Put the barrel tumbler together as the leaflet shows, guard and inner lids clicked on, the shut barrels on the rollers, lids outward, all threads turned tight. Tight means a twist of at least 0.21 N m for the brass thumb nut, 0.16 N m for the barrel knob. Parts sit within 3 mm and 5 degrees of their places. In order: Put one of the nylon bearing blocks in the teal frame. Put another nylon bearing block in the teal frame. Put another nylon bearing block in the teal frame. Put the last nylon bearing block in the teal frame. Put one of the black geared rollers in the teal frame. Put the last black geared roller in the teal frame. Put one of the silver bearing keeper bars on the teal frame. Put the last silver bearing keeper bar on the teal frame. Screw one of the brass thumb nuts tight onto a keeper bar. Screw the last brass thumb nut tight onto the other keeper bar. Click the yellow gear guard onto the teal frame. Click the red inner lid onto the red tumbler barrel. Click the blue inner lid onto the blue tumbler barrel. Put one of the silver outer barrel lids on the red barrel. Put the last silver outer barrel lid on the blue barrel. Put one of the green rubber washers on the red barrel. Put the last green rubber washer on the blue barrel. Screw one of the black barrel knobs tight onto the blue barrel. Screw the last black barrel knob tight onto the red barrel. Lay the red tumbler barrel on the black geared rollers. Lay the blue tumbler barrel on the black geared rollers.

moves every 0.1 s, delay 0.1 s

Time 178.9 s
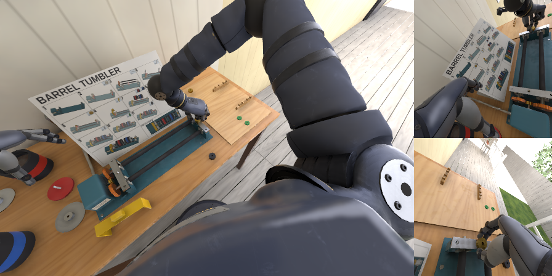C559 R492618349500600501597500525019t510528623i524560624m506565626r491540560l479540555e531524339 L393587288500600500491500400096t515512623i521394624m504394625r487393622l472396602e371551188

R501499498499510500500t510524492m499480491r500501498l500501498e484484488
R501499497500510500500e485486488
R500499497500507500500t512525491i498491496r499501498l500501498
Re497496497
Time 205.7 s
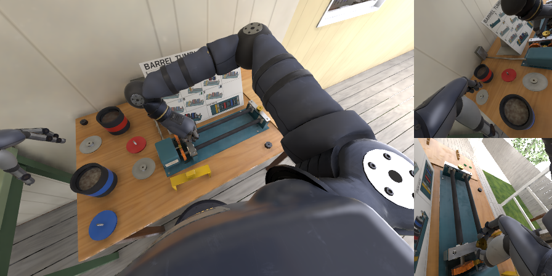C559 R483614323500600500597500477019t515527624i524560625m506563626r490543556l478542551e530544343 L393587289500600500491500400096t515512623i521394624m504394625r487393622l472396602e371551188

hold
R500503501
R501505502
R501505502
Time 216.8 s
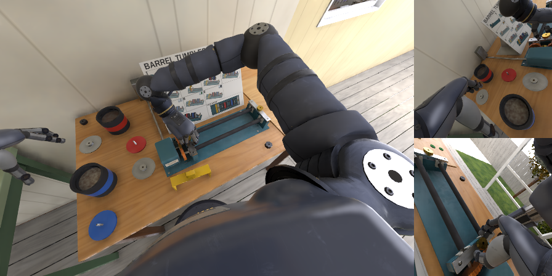C559 R484617323500600499587500451034t515522624i523571625m506571625r490540566l479539559e532544343 L394587289500600500491500400096t515512623i521394624m504394625r487393622l472396602e371551188

Rt500500501i500501500m500501500r500500501l501500500
Rm500502500l500500501
R501500501501500500500t500496501
R500500500
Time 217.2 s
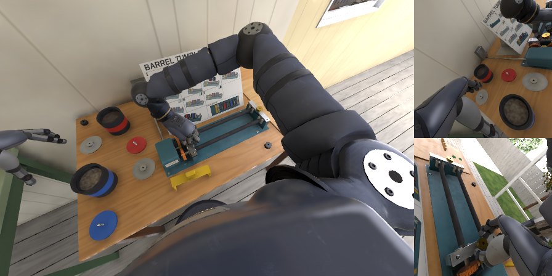C559 R483617323500600500592500462031t515524625i523570625m506571625r491540566l479539559e530544343 L394588289500600500491500400096t515512623i521394624m504394625r487393622l472396602e371551188

Rt500506499i500496500m500496500
R500499499
R500498498i500496500m500496500
R500498498t500499500i500496500m500496500
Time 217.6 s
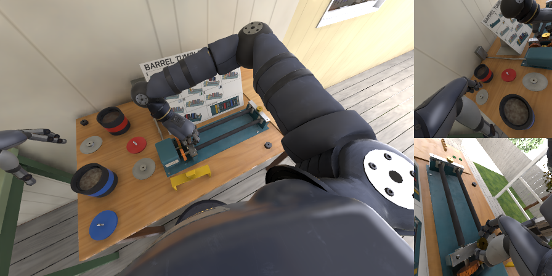C559 R483617323500600500592501462027t515526624i523568625m506568625r490540566l478539560e530543343 L394588289500600500491500400096t515512623i521394624m504394625r487393622l472396602e371551188

R500498498500501500500i500496500m500496500
Ri500496500m500496500
R500499500500511500500i500496500m500495500
R500500500500533500500t500501500i501500500m501500500e516504504
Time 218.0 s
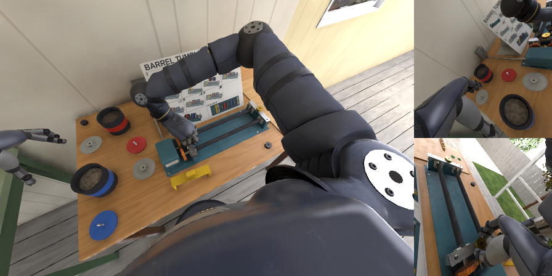C559 R483617323500600500592500461024t515525624i523564625m506565625r490540566l478539560e530543343 L394588289500600500491500400096t515512623i521394624m504394625r487393622l472396602e371551188

R500500500500551500500t500508498i500497499m500497498r500500499l501500499
R499500500500557500500t501516496i499494498m500494497r500500497l501500497e536504506
R499500500499557501500t502520494i498491497m499491496
R499499500500557501500i498491497r500500497l500500497e548499502
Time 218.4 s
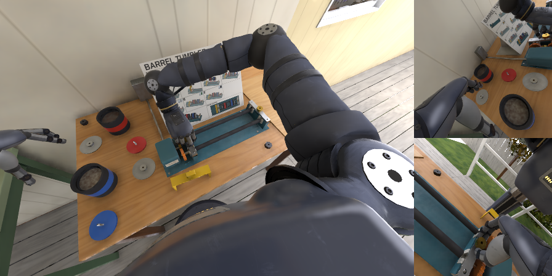C559 R483616322501600501549500413021t515527624i524563625m506564625r491540565l479539559e541545345 L394587289500600500491500400096t515512623i521394624m504394625r487393622l472396602e371551188

R500499500500557501500t502518495i498490497m499490496r500500497l500500498 Le500499500
R499499500500557501500l500500498
R499500500500556501500r499500497l501501498
R499500500500553501500m500491497l501501498e539486491
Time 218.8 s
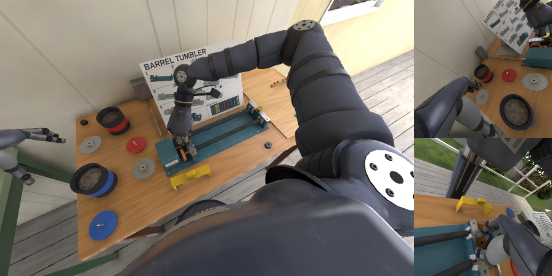C559 R483617322501600501465501406020t515528624i524563625m506563625r491540561l479539555e562543345 L393587289500600500491500400096t515512623i521394624m504394625r487393622l472396602e371551188

R499499501499547501500r500500497l500501498
R499499500499534501500e515479493
R499499500500523501500r500501498l500500498
R499500501500518500500
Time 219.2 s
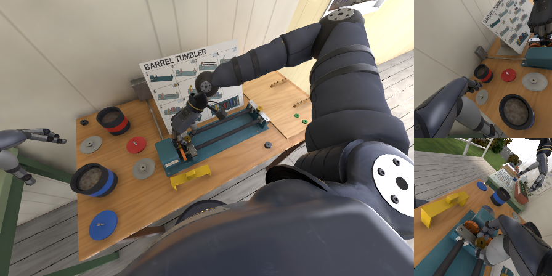C559 R483617323500600500414500449020t515528624i524563625m506563625r490540558l479541553e574536341 L393587289500600500491500400096t515512623i521394624m504394625r487393622l472396602e371551188

R499500501500516500500e493475496
R500500501501516500500r500501499l500501499
R500500501501517500500e486470494
R500500500500517500500e496488497
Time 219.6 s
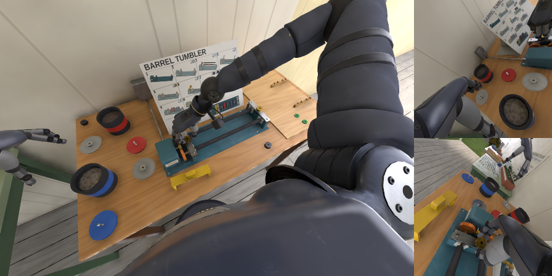C559 R482617323500600501404500473020t516528624i524563625m506563625r490541557l479541551e571525339 L393587289500600500491500400096t515512623i521394624m504394625r487393622l472396602e371551188

R500500500499519500500t500518495r499501499e512516502
R500500500499522500500e523537505
R500500501500523500500e520541504
R500500501500523500500
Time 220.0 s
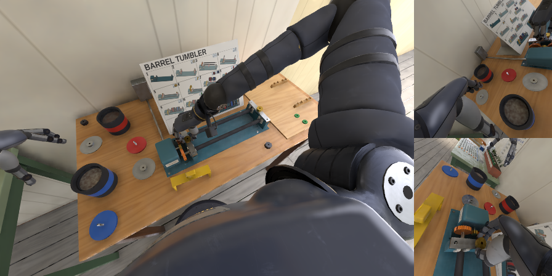C559 R483617322500600500400500501020t514528624i524562625m506563625r490542556l478542551e575530339 L394587289500600500491500400096t515512623i521394624m504394625r487393622l472396602e371551188

R500500501500525500500
R500500501500535500500
R500500502500545500500e475520510
R500500502500552500500
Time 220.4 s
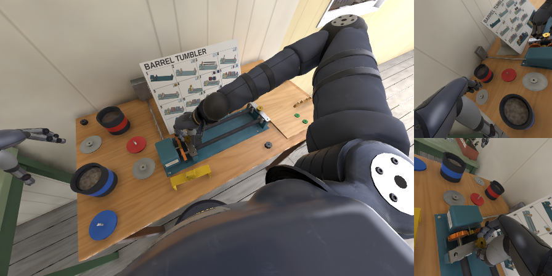C559 R483616323500600500409500542020t514528624i524562625m506563625r490542556l478542551e576541341 L394587289500600500491500400096t515512623i521394624m504394625r487393622l472396602e371551188

R501500501500556500500e444516511
R501500501500558499500t502519494r500501500
R501500501500558499500e436509503
R501500501500557499500e435484495
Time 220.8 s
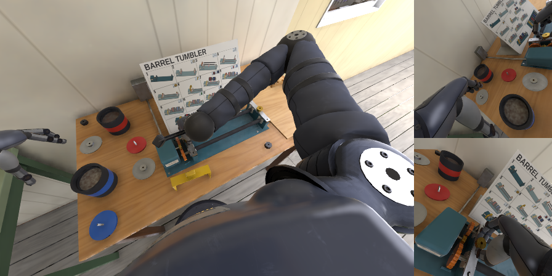C559 R483617323499600499469500595020t514527624i524562625m506563625r490542556l478542551e555550346 L394587289500600500491500400096t515512623i521394624m504394625r487393622l472396602e371551188

R501500500500555498500e441463491
R501499500501538498500e461470491
R501499500500516499500
hold
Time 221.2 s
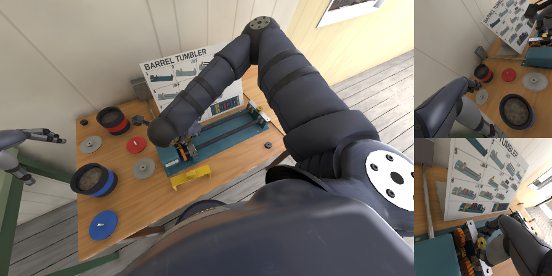C559 R483617323499600501541500591020t514528624i524562625m506563625r490543556l478542551e533541343 L394587289500600500491500400096t515512623i521394624m504394625r487393622l472396602e371551188

hold
R501500501500500499500t503516495i499492497m500493497
Rt501507499i499497499m500497499
Rt499500500i500501500m500501500
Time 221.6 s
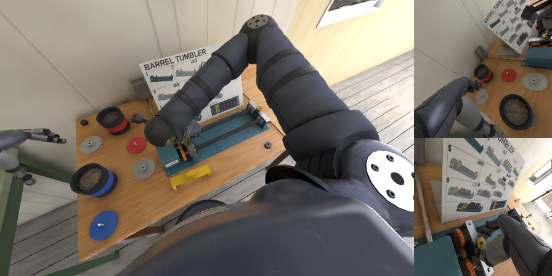C559 R483617323499600500544500590020t514528624i524562625m506563625r490543556l478542551e532540343 L394587289500600500491500400096t515512623i521394624m504394625r487393622l472396602e371551188

R501499500500496500500t499498500i500502500m500502500
R501500501500476500500t500498500i500503500m500504500e512488501
R500500501500454500500t500497500i500504500m500504500
R500500500500444500500t500496500i500507500m500506500r500499502l500500502e541481503
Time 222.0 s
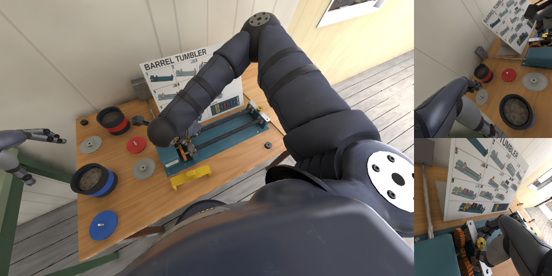C559 R483617323500600500530500596025t514524624i524564625m506565625r490543556l478542551e534538343 L394588289500600500491500400096t515512623i521394624m504394625r487393622l472396602e371551188

R501500499500443500500t500496500r500498506l500499503
R501500499500443500500t500499500r500499505l501498506e556484498
R500500499500442500500t501501500l501498505
R500499498500443500500r500500502l500500503e552483490
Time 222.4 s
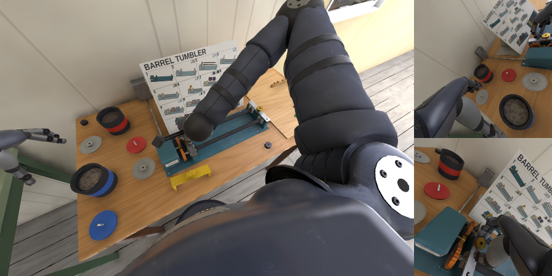C559 R483617323501600500448500586035t514520624i524571625m506571625r490541561l478540554e553531343 L393587289500600500491500400096t515512623i521394624m504394625r487393622l472396602e371551188

R500499499500446501500r500500502l500500502e534476487
R499498499499461502500r500500502l500500502
R499498500499478501500r500500502
R500500500500487500500
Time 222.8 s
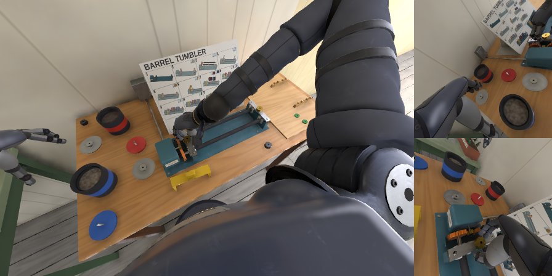C559 R482616323500600501404500528034t515522624i524571625m506571625r490541563l478540558e568522339 L393587289500600500491500400096t515512623i521394624m504394625r487393622l472396602e371551188

R500500500500489500500r500499501
R500500500500489500500r500499501
R500500500499488500500e493489497
R500500500499488500500r500500501
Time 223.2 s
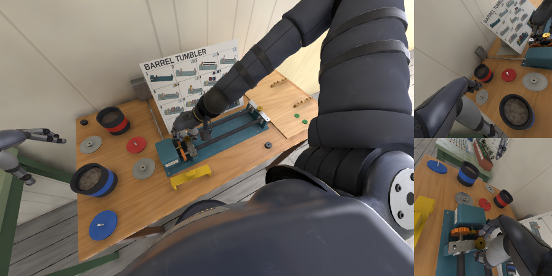C559 R482617323500600501400500509034t515522624i524571625m506571625r490541565l478539559e565516337 L394587289500600500491500400096t515512623i521394624m504394625r487393622l472396602e371551188

R501500500500489500500e495493498
R501500500500489500500e500499500
R500500500500489500500e501502501
R500500501501489500500e502505501
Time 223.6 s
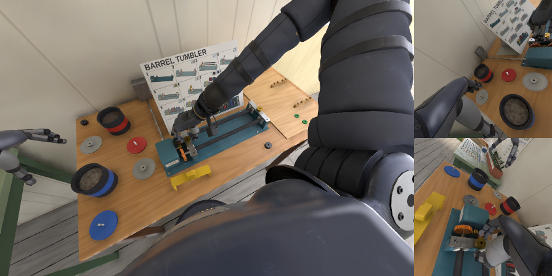C559 R483617323500600500400500492034t515522624i524571625m506571625r490541566l478539559e564514337 L394588289500600500491500400096t515512623i521394624m504394625r487393622l472396602e371551188

R499500500500489500500
R499500499500489500500
R500500499500489500500
R501500500500489500500e520532507
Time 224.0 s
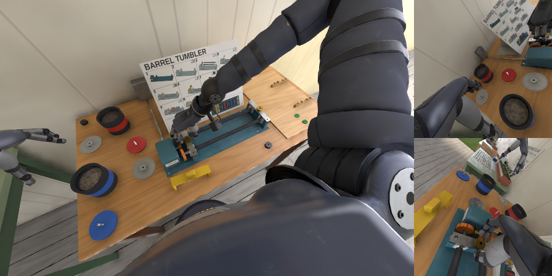C559 R482616323500600501403500475034t515522624i524571625m506571625r490541566l478539559e567519338 L394587289500600500491500400096t515512623i521394624m504394625r487393622l472396602e371551188

R501500500500490500500
R501500500500490500500
R500500500500490500500
R500500499500490500500
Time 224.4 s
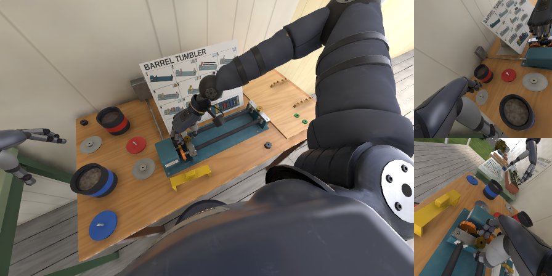C559 R482617323500600501408500460034t515522624i524571625m506571625r490541566l478539559e573530340 L393587289500600500491500400096t515512623i521394624m504394625r487393622l472396602e371551188

R500500500499489500500
R501500500499485500500
R501500500500471500500
R500500500501456500500e475522509
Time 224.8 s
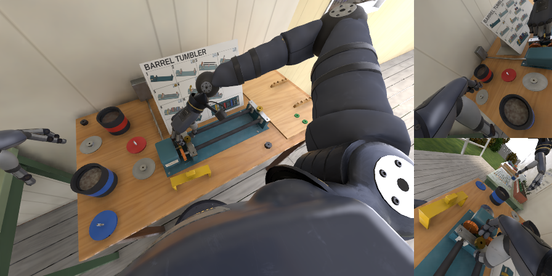C559 R483617323500600500417500444034t515522624i524571625m506571625r490541566l478539559e573537342 L394587289500600500491500400096t515512623i521394624m504394625r487393622l472396602e371551188

R499501500500447500500e462515509 Le500500501
R499501499500444500500
R500500499500443500500e450508505
R501499500501443499500
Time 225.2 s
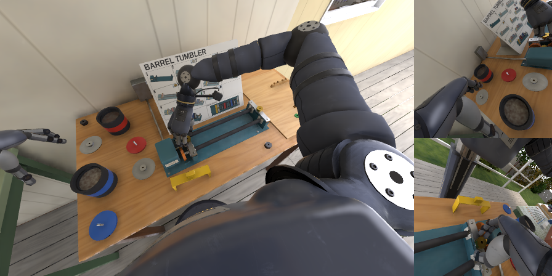C559 R483617322499600500477500403034t515522624i524571625m506571625r490541566l478539559e560544345 L394587289500600500491500400096t515512623i521394624m504394625r487393622l472396602e371551188

R501500500501443499500e450498498
R500501500501443499500
R500500501501443499500e458493493
R500500501501445500500
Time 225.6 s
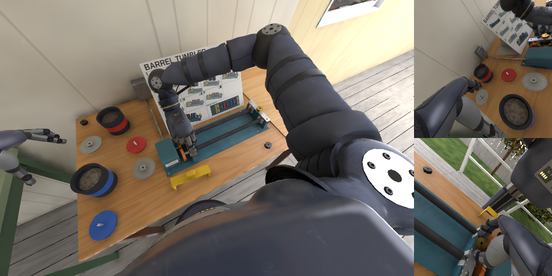C559 R483617322499600500559500419034t515522624i524571625m506571625r490541566l478539559e539545345 L394587289500600500491500400096t515512623i521394624m504394625r487393622l472396602e371551188

R500500501501464500500
R501500500501487499500
R501500501
R500500501501500500500
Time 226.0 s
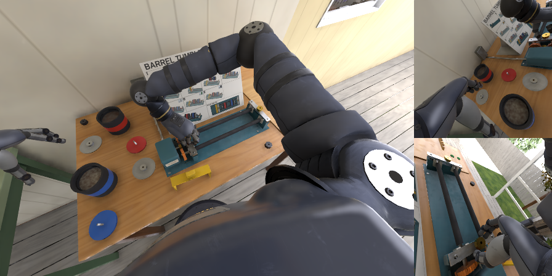C559 R483616322500600499592500461034t515522624i524571625m506571625r490541566l478539559e530543343 L394587289500600500491500400096t515512623i521394624m504394625r487393622l472396602e371551188

Rt500504500i500498500m500497500
Rt500505500i500496500m500495500
Rt500505500i500496500
Rt500504500i500496500m500495500
